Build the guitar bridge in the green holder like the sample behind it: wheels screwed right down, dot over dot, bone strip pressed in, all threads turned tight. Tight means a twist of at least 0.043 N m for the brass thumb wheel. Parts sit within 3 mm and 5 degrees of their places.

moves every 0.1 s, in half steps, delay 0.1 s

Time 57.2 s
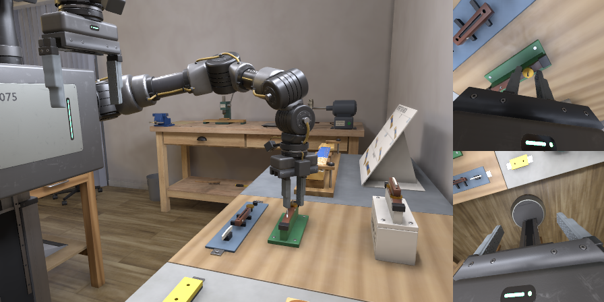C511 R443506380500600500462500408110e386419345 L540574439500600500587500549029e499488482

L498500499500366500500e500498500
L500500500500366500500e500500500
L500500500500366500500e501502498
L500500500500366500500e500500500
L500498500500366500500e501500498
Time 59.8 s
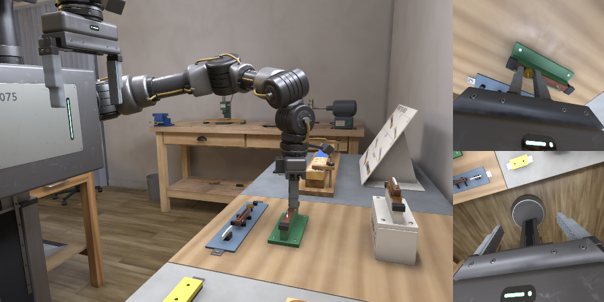C511 R443506380500600500462500408110e386419345 L540574439500600501487501401021e499489482

L498500499500526500500e498490499
L498500499498572499495
L498500499500612500500
L498500499499630502500e493472491
L500500500502634501500
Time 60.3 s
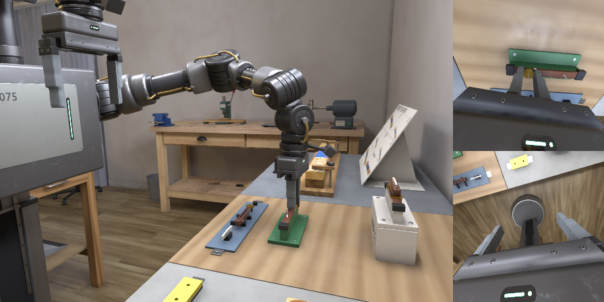C511 R443506380500600500462500408110e386419345 L540574439500600500441500420021e499487482

L500500500500632500500e498488495
L500500500500630500500
L500500500500632500500e501504503
L502500501500632500500
L502500501500630500500e499500502
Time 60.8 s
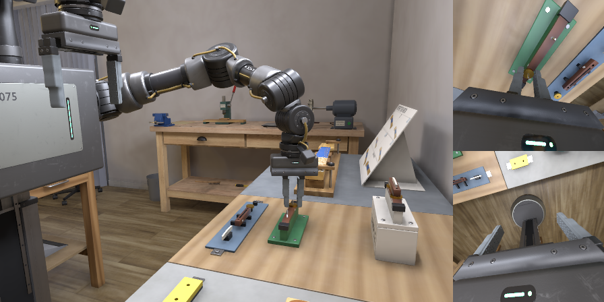C511 R443506380500600500462500408110e386419345 L539574439500600500402500518021e498483481

L502500501500632500500e500500500
L502500501501630498500e501502504
L504500499498632499500e501504504
L504498499498632499500e501502504
L504498499498632499500e501502503
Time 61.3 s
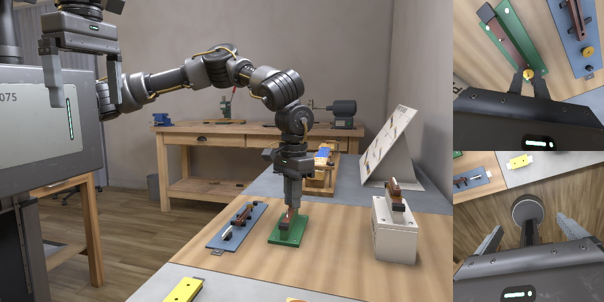C511 R443506380500600500462500408110e385420345 L539574439499600500472500596021e498484481

L504500499499630497500e500496500
L503500499499632497500e500496500
L503498499499632497500e501498498
L501498498500632500500e500502500
L501498498500632500500e500502500
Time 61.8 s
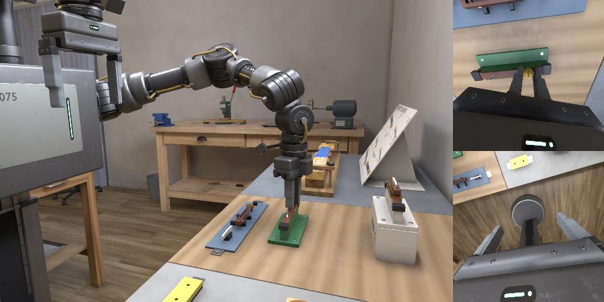C511 R443506380500600500462500408110e386419345 L539574439500600500573500568021e498483481

L501498498500632500500e500500500
L501498498498632499500e501498498
L501498498498630499500e500498500
L501498498500630500500
L501498498500608500500
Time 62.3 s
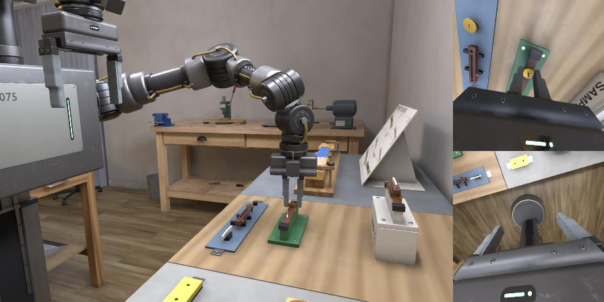C511 R443506380500600500462500408110e386420345 L539574439500600500594500465021e498483481

L503498499500570500500
L501498498498534499500
L503500499500514500500
hold
hold
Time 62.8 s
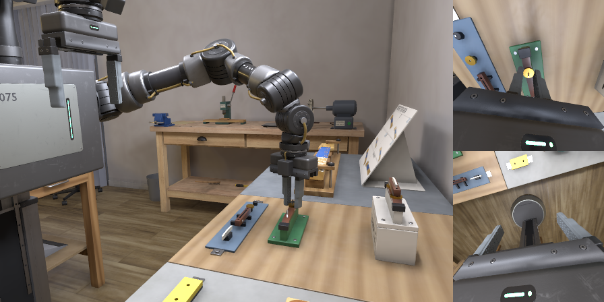C511 R443506380500600500462500408110e385420345 L539574439499600500569501428021e497481480

hold
hold
L503500499498510499500
L503500499498518499500
L503500499500516500500
L503500499501508498500
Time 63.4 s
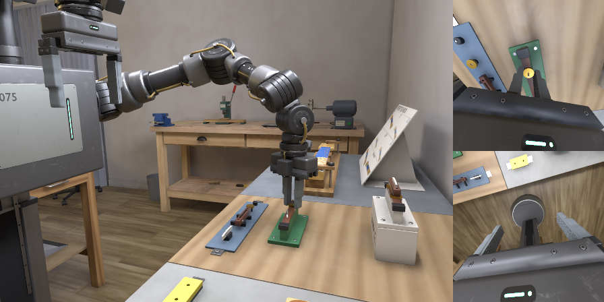C511 R443506380500600500462500408110e385420345 L539574439499600500564500423021e497481480

hold
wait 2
L503500499500500500510
L503500499500500500509
hold
hold
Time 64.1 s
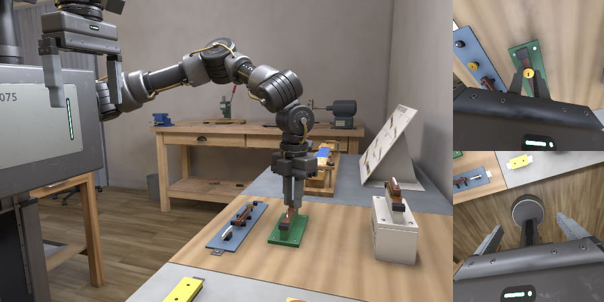C511 R443506380500600500462500408110e385420345 L540574439500600500562501421027e497480479

L500488500
L497470501500498500500
L492458506498476499500
L479462516500436500500
L471478524500402500500
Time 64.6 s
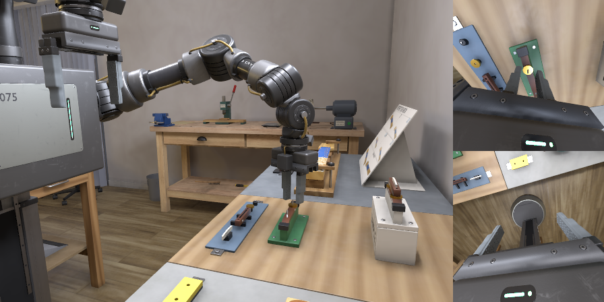C511 R443506380500600500462500408110e385420345 L539569439500600500565500424030e496478480

L464494530500386500500
L464506530500384500500
L462508529500382500500
L463508527500382500500e502512549
L463508527500382500500e499508546
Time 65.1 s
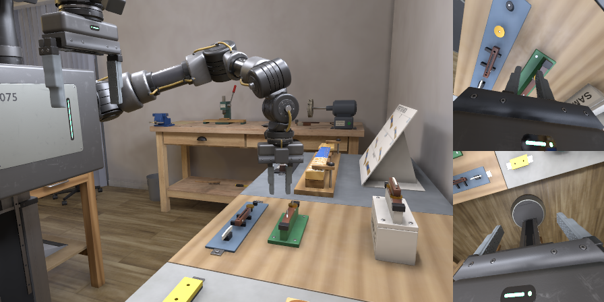C511 R444506380500600500462500408110e386420345 L530568446500600500599500514030e497480497

L463510527499382502500e496500541
L462510529499382502500e494500540
L464508530500382500500e494502540
L464508530500382500500e493500538
L464508530500382500500e493502538
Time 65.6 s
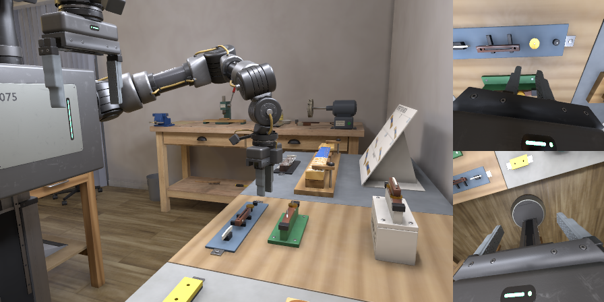C511 R443506380500600500462500408110e386420345 L522570453500600500552500586030e496481505

L465510528499384502500e495510538
L466518524499398502500e498522535
L477526517500428500500e501522522
L488524511502458501500
L495514502
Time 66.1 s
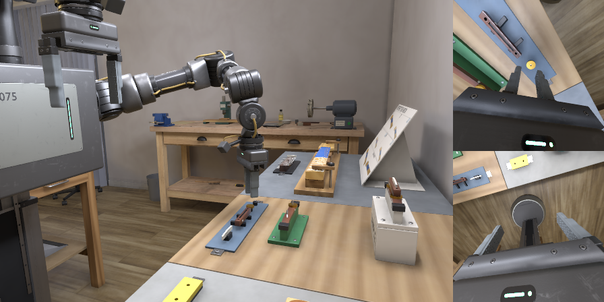C511 R443506380500600500462500408110e386419345 L515573459501600500467501595030e496484513

hold
hold
hold
hold
L500516500500496500500
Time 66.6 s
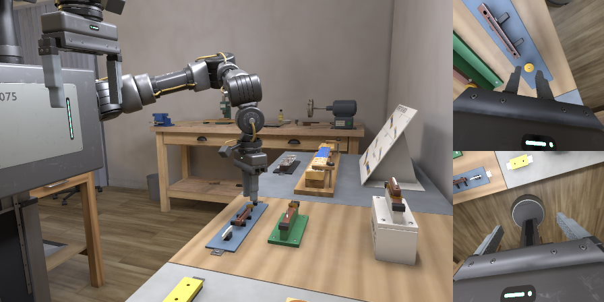C511 R443506380500600500462500408110e386419345 L514575459500600500460500592030e496485513

L500530500500492500500
L498536499
L500530500
L500520500
hold
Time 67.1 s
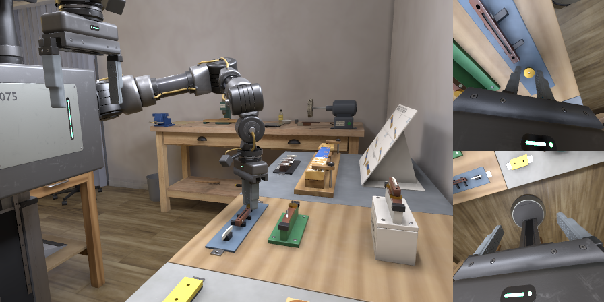C511 R443506380500600500462500408110e386419345 L514582459500600500457500590030e497489513

hold
hold
L500498500498500499486
hold
hold
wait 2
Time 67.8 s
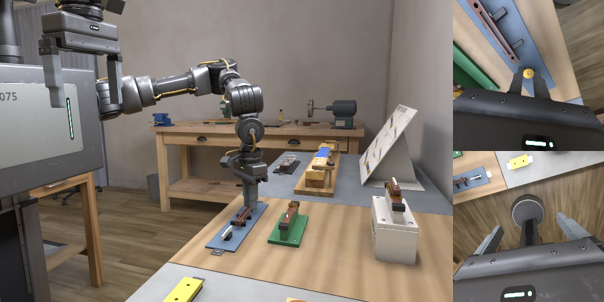C511 R443506380500600500462500408110e386419345 L514582460500600500457500590021e497489513

hold
L498490499
L498472499
L502452494500492500500
L506438489502478501500e492452487
L513440475502452501500e494448470
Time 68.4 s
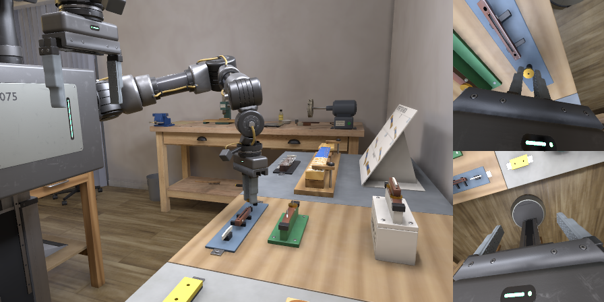C511 R443506380500600500462500408110e386419345 L514576459500600499454501589021e496487514

L521458459502422501500e501466454
L526478445500400500500e506480441
L529490440500392500500e508488435
L531492441500390500500e508498435
L529494442500390500500e506500434
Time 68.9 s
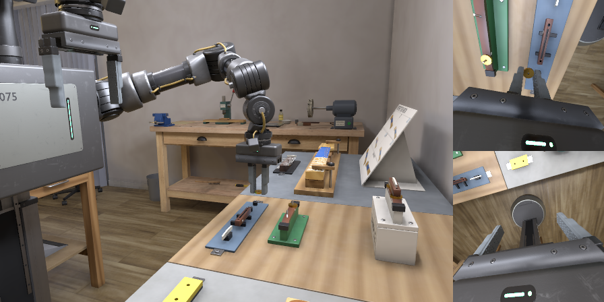C511 R444506380500600500462500408110e386419345 L520568448500600500407500537021e496479502

L529492442501390498500e504500436
L529492442501390498500e502502435
L529492442498390499500e499498432
L529494442498390499500e499506432
L531492441500390500500e494504426
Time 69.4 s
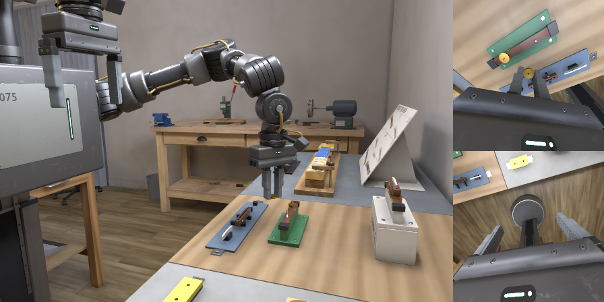C511 R443506380500600500462500408110e386420345 L527566434500600500415500447021e497479486

L529496442500390500500e494514426
L524502451501408498500e495518437
L516514467501438498500e499526460
L508518484500468500500e501520479
L504512495498486499500
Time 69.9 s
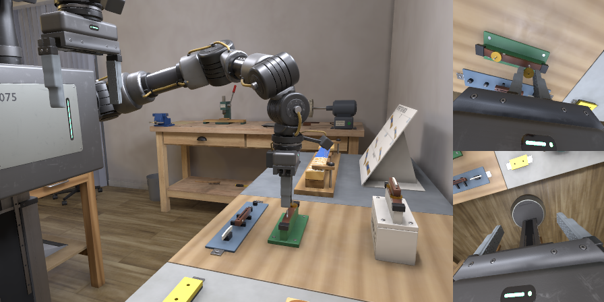C511 R443506380500600500462500408110e385420345 L532567422500600501472500404021e496483470

hold
hold
hold
L500500500
hold
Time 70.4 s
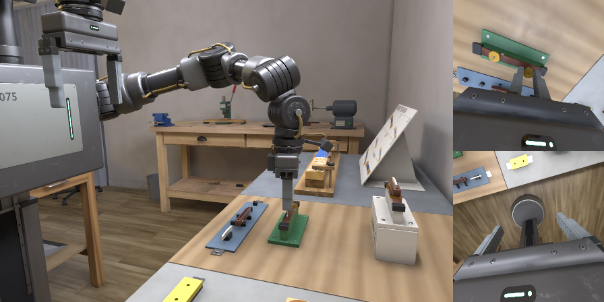C511 R443506380500600500462500408110e386419345 L533568422500600500476500403021e496484470

hold
L499506502
L497510501
L498512499
L500510500
L500508500
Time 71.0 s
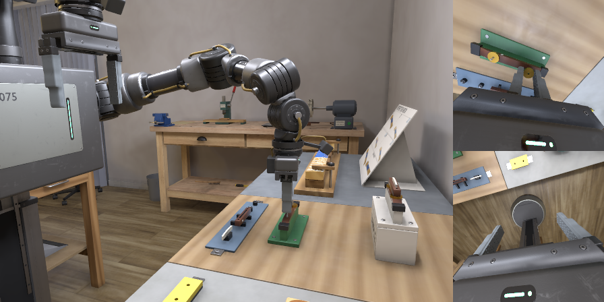C511 R443506380500600500462500408110e386419345 L532570422500600500476500403021e497485470

L500506500
hold
hold
hold
L500506500
L500514500
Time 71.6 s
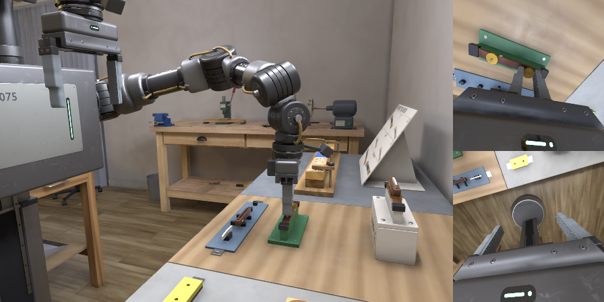C511 R443506380500600500462500408110e386419345 L533571422500600500476500403021e497486470

L500518500
L500514500
L500506500
hold
hold
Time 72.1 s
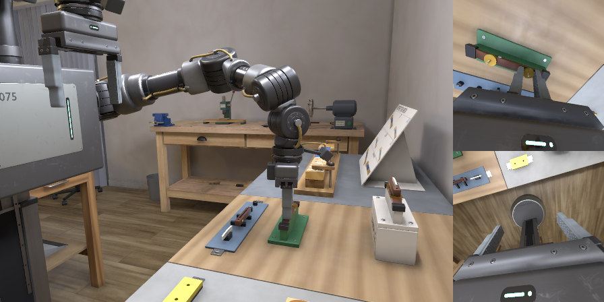C511 R443506380500600500462500408110e386419345 L533573422500600500476500403021e497487470

L500506500502550501500
L500506500502600501500
L500506500500630500500e491472488
L500504500500636500500e494478494
L500504500500634500500e497490497
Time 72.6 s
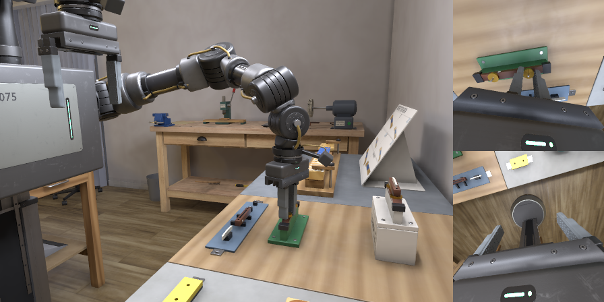C511 R443506380500600500462500408110e386419345 L533574422500600500423500436021e496485469

L500504500500634500500e499498496
L500504500500634500500e501502498
L500504500500636500500e501504498
L500502500500634500500e502504501
L500502500500636500500e502506501
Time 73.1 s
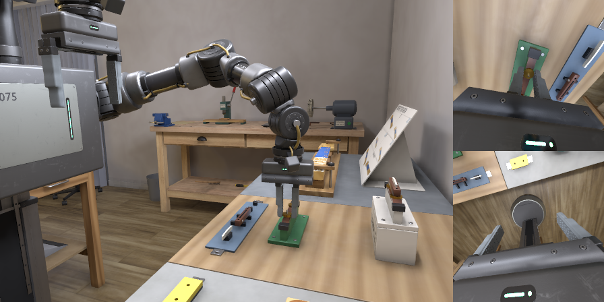C511 R443506380500600500462500408110e386419345 L533574422500600500409500542021e496483468

L501502498500634500500
L501502498500634500500e499500497
L500502500500634500500e501504503
L500502500500634500500
L500502500500634500500e501500504
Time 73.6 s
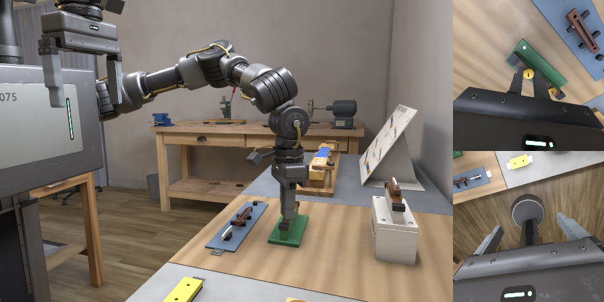C511 R443506380500600500462500408110e385420345 L533574422500600500499500600021e496483468

L500502500500634500500e501504503
L500502500500634500500e501504503
L500502500500634500500e501502498
L500502500500634500500e500500500
L501500498499632502500e500500500
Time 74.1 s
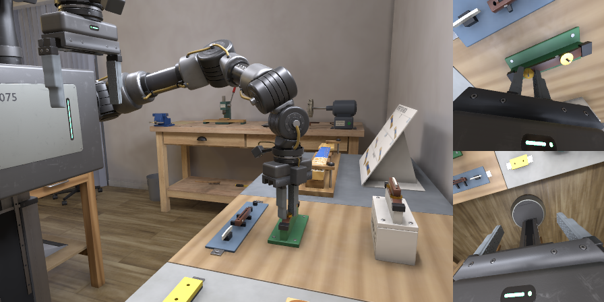C511 R443506380500600500462500408110e385420345 L533574422500600500590500544021e496483468

L500500500499634502500e500500500
L500500500500634500500e500500500
L500500500500636500500
L500500500500626500500
L500500500500582500500
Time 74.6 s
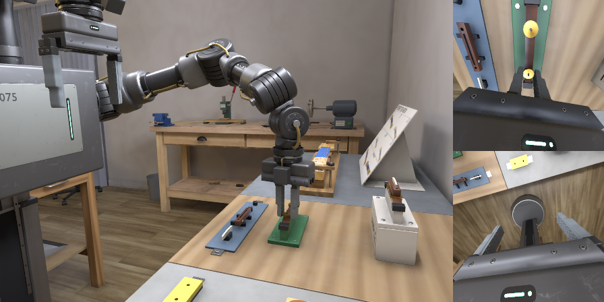C511 R443506380500600500462500408110e385420345 L533574422500600500578500438021e495482468

L500500500500536500500
hold
hold
L500500500500500500510
L500500500500500500508
hold
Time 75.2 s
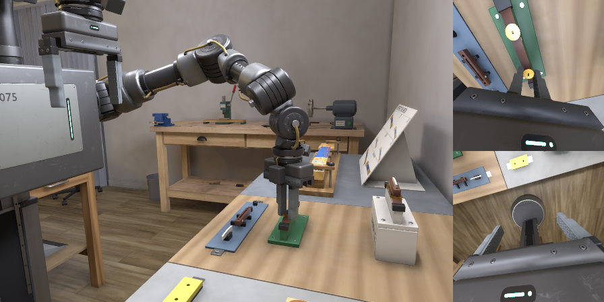C511 R443506380500600500462500408110e385420345 L533574422500600500560500420021e495480467

hold
L500500500500492500500
L500500500500450500500
L500500500500402500500
L500500500500374500500
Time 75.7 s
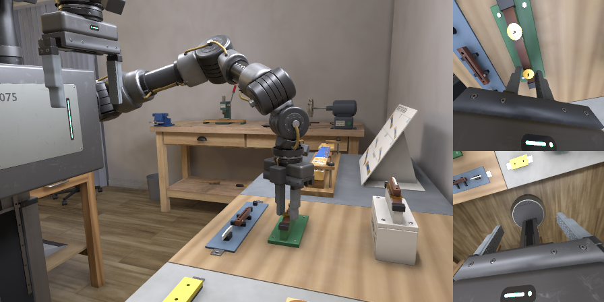C511 R443506380500600500462500408110e385420345 L533574422500600500568500427029e495481467

L500500500500368500500
L500500500500366500500
L500500500500366500500e506520502
L500500500500366500500e502508505
L500500500500368500500e501504503
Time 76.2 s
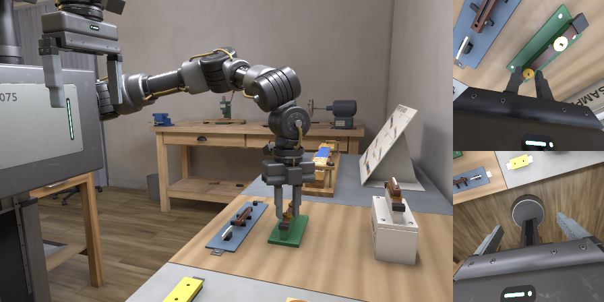C511 R443506380500600500462500408110e385420345 L533574422500600500596500527029e497487469

L499500502500366500500e501500498
L500500500500366500500e500500500
L500498500500366500500e500500500
L498500499500366500500e500500500
L500500500500366500500e499496497
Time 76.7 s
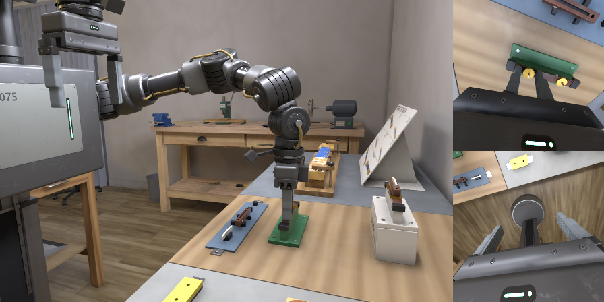C511 R443506380500600500462500408110e386420345 L533574422500600500518500598029e497488470

L500498500500368500500e499494497
L500498500500366500500e500500500
L498500499500366500500e501502498
L500502500500366500500e500502500
L500500500500366500500e501504498
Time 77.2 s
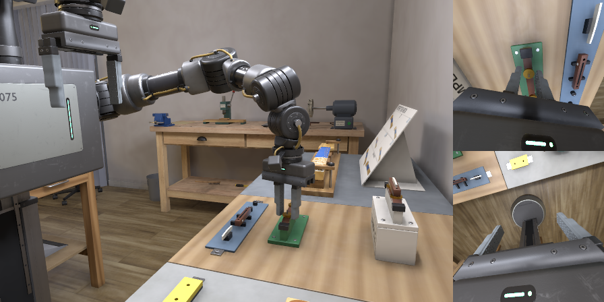C511 R443506380500600500462500408110e386419345 L533574422500600500419500558029e497487470

L500498500500366500500e501504498
L499498502500366500500e499498496
L499500502500366500500e499498496
L500500500500366500500e499498497
L500500500500368500500e500500500
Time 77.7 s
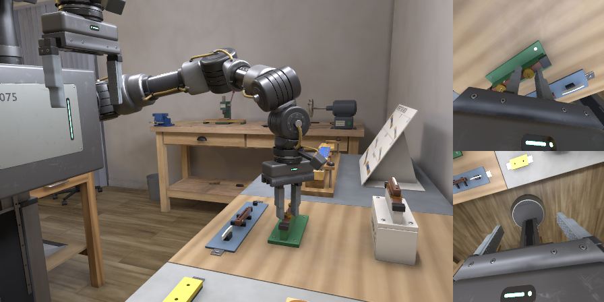C511 R443506380500600500462500408110e385420345 L533574422500600500412501452029e497488469

L500500500500374500500
L498500499500416500500
L498500499500464500500
hold
hold
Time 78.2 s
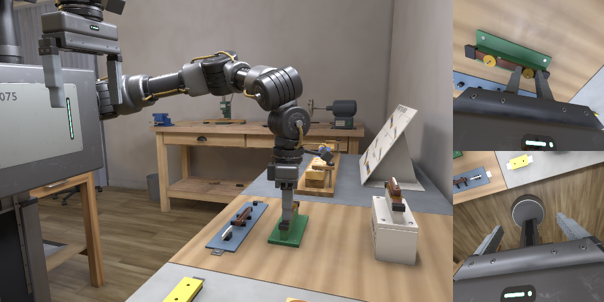C511 R443506380500600500462500408110e386419345 L533574422500600501475501403029e497489469

L500500500498500499488
hold
hold
hold
L500500500500510500500
